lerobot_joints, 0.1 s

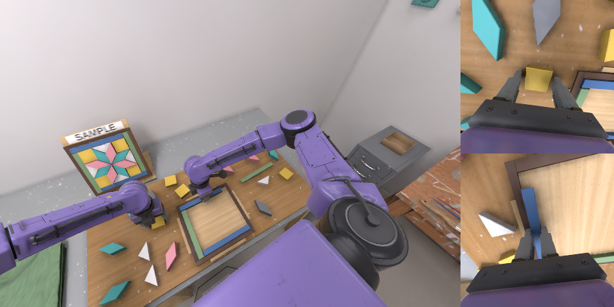R joints 84 38 68 104 -79 -78 6, 446 -125 39, 0 0 -100, -100 7 0, 18. L joints 92 24 59 97 -73 -70 -97, 458 75 40, 0 0 -100, -17 -99 0, 63. Torso joints 808. Base. Camera 115 -41 719, 53 -34 -77, -54 -84 0
{"right_j1.pos": 84.0, "right_j2.pos": 37.6, "right_j3.pos": 68.0, "right_j4.pos": 104.0, "right_j5.pos": -79.1, "right_j6.pos": -78.5, "right_j7.pos": 5.9, "right_grip.pos": 19, "left_j1.pos": 92.4, "left_j2.pos": 24.2, "left_j3.pos": 58.6, "left_j4.pos": 97.3, "left_j5.pos": -72.8, "left_j6.pos": -69.9, "left_j7.pos": -97.1, "left_grip.pos": 67, "t1.pos": 807.6, "forward.pos": 0.0, "left.pos": 0.0, "turn_left.pos": 0.0}

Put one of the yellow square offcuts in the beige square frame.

{"right_j1.pos": 84.0, "right_j2.pos": 37.6, "right_j3.pos": 68.0, "right_j4.pos": 103.9, "right_j5.pos": -79.1, "right_j6.pos": -78.5, "right_j7.pos": 5.8, "right_grip.pos": 35, "left_j1.pos": 92.3, "left_j2.pos": 24.2, "left_j3.pos": 58.6, "left_j4.pos": 97.3, "left_j5.pos": -72.8, "left_j6.pos": -69.9, "left_j7.pos": -97.2, "left_grip.pos": 24, "t1.pos": 807.6, "forward.pos": 0.2, "left.pos": 0.0, "turn_left.pos": 0.0}
